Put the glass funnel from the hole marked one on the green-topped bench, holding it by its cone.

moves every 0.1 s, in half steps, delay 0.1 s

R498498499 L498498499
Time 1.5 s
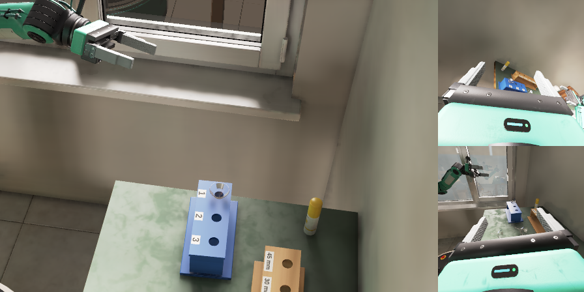C548 R481751385527507596595481475110e387796338 L473738525593506463469457415110e353776592

L501502494
L504508484502500501500
L511516465507500504500
L518528446513500509495
L524538434520500514500e592504495
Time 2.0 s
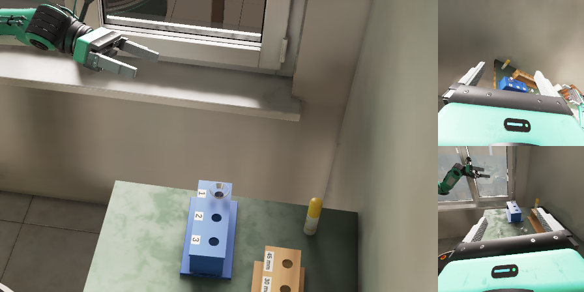C548 R481751385527507596595481475110e387796338 L474740521593508464470458414110e358778591

L527544429527500518487e612498492
L528546427530500520500e621498483
L528548427529502522485e621506465
L529548429529502522500e617516447
L533550431529500522489
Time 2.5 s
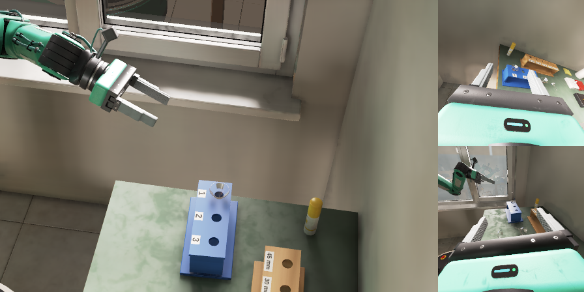C548 R481751385527507596595481475110e387796338 L484754500589534470477477405077e387780586

L535550435529500522500
L538550438528502521500
L543550446525502517500
L546548454518500514500e555514436
L540538469510500507500e531514453
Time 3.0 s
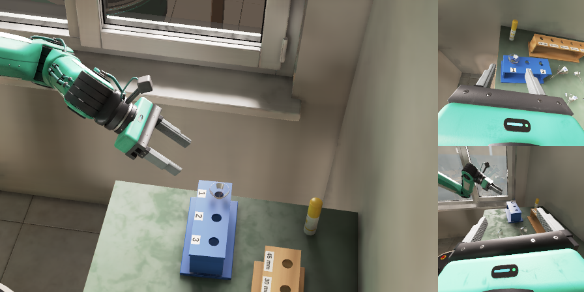C548 R481751385527507596595481475110e387796338 L495768484581556482479498402066e413783567

L529526483504500502497
L513512496500500500497
L503502499
hold
hold
hold
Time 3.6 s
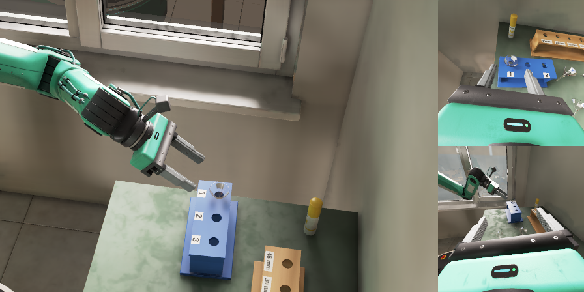C548 R481751385527507596595481475110e387796338 L501773480579558483479500402063e417785560

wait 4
L496496503
hold
L497498501
hold
hold
L503502499
L513508497500500500497
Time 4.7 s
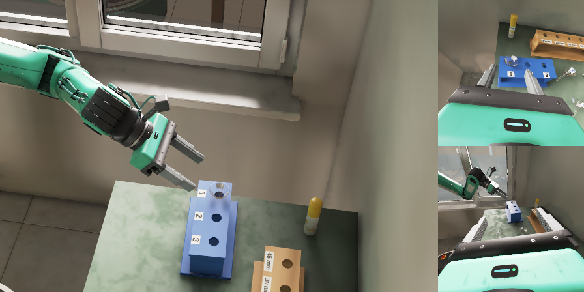C548 R481751385527507596595481475110e387796338 L501773481579558483479500402063e417785561

L529518492
L542528488500500500497
L547530488
L540526491500502500497
L525520495
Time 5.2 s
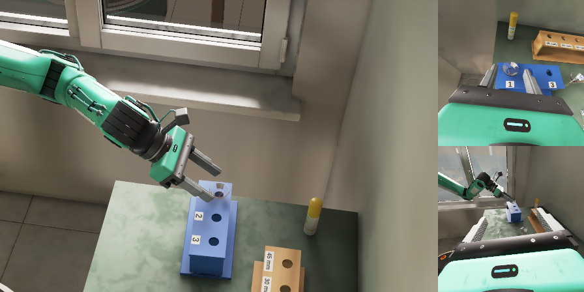C548 R481751385527507596595481475110e387796338 L510779478579559483479500402057e419786557

L513512497
L505504498
hold
hold
L499498502500498500497
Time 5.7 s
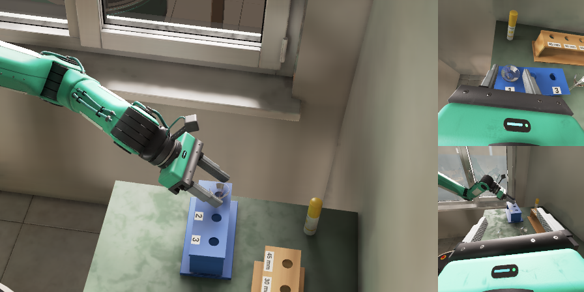C548 R481751385527507596595481475110e387796338 L514782477579559483478500402054e420786556

hold
L497498501500500500497
hold
L497498501500500500497
hold
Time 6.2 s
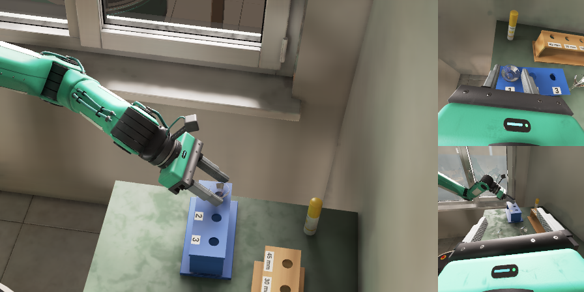C548 R481751385527507596595481475110e387796338 L514782477579559483479500402044e420786556

L500498500500500500497
Le498506495
L497498501501500498497
L497498501
L497498501500500500497
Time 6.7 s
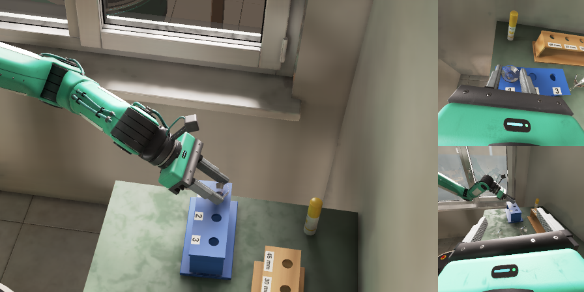C548 R481751385527507596595481475110e387796338 L514782477579559483479501402039e420787555

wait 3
L497490501
L497480501
L499460502
L498442499
L488432496501500507500
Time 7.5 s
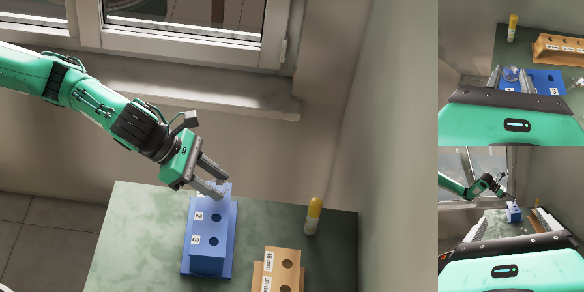C548 R481751385527507596595481475110e387796338 L514778478579559483479500402039e422785555

L479434494503500517500e547470474
L468458488506500528500
L459486484508500533500
L457504483507500535500
L456510485509500536500e532476476
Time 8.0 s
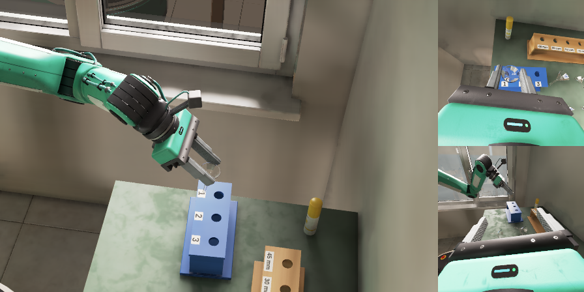C548 R481751385527507596595481475110e387796338 L508766475567573486479500402039e433778549

L457514487509500536500e533466483
L457514487508500538500e532464489
L458516485508500538500e530464490
L460518486509500536500e526466489
L459520488507500535500e522472488
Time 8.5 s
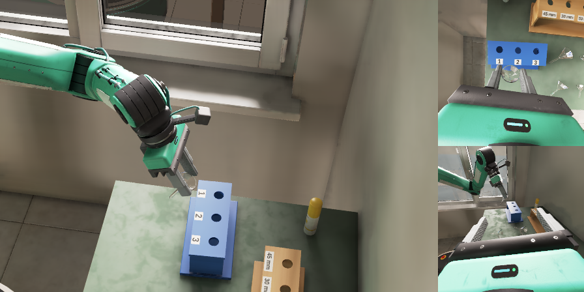C548 R481751385527507596595481475110e387797338 L497770471538592492479500402039e441770545

L461522489507500535500e520474488
L462524490509500536500e518476487
L465528489508500538500e518472491
L469532491506500537500e517472493
L474534494507498535500e515476492
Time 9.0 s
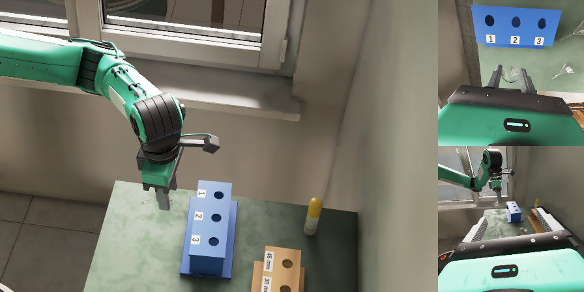C548 R481751385527507596595481475110e387796338 L487777467505600499479500402039e446762542

L478536495507500535500e515480488
L481538497507500535500e513486484
L487542498507500535500e512486481
L491544500507500530500e512486481
L495542502504500518500e509486491
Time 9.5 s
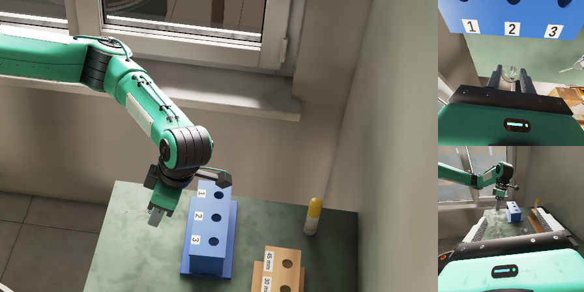C548 R481751385527507596595481475110e387796338 L482787465475597505479500402039e450757539

L499532502501500507500e506486501
L499516502e504490502
hold
hold
hold
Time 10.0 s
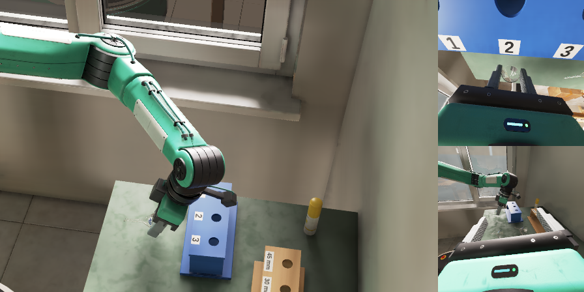C548 R481751385527507596595481475110e387796338 L481795465463593508479500402039e451754539

L499508502e503494499
L499518502e502494501
L499520502e502494501
L497518501e503494499
L497512501e503494499
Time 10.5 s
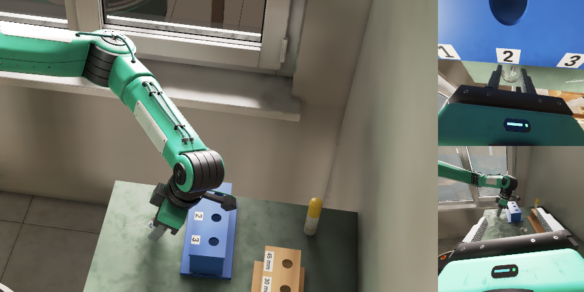C548 R481751385527507596595481475110e387796338 L481799465463593508479500402039e451753540

L497508501e504490500
hold
hold
hold
L499500502500500500523
hold
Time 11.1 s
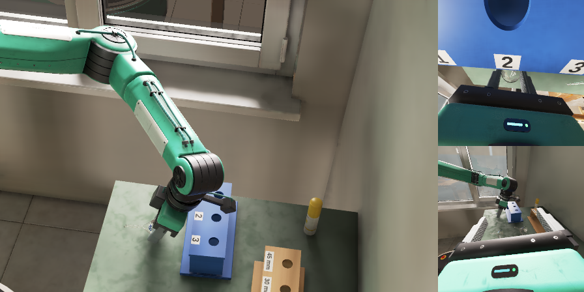C548 R481751385527507596595481475110e387797338 L481801465463593508479500402039e452751540

hold
hold
L497494501
L497486501e505484498
L500470500499500497500e511462505
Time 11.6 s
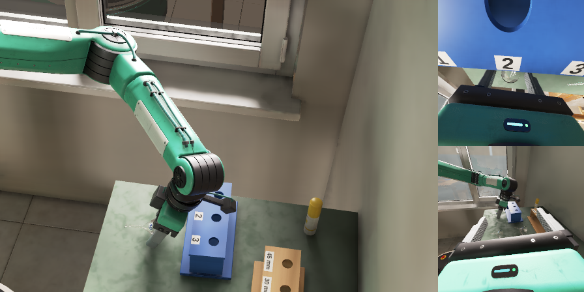C548 R481751385527507596595481475110e387797338 L481801466463593508479500402062e452751540

L500448500499498493500e514440512
L499438502497498485506e509438522
L496442503495500475500e499452533
L491450504494500468522
L487452507492500467500
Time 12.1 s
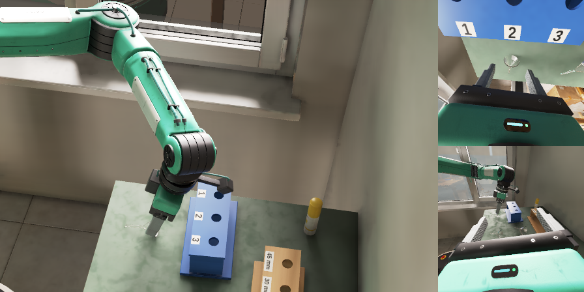C548 R481751384527507596595481475110e387796338 L481790465472596506480500402068e454738546

L484454510490500466519
L479456510491500464500
L477456511493500465500
L477460511493500470500
L478466509495500475500
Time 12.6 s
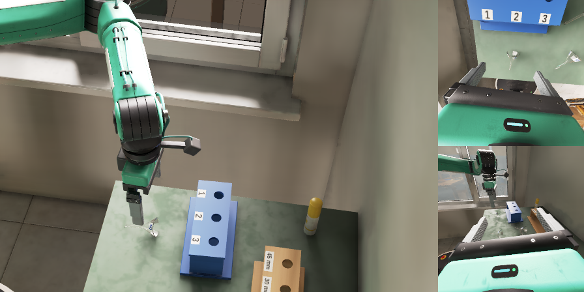C548 R481751385527507596595481475110e387797338 L477776468508600498480500402108e449732558

L480472508497500485500
L486480506499500493500
L492490503
hold
hold
